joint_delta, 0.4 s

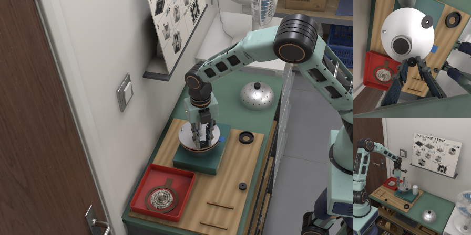R joints -15 31 -27 107 19 47 39, 501 -52 1005, 0 0 -100, -88 -47 0, 26. Torso joints 436. Base. Camera 257 1007 2188, 21 -68 -70, -97 -22 -8

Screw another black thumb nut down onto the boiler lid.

R404540368496604532955474 T501
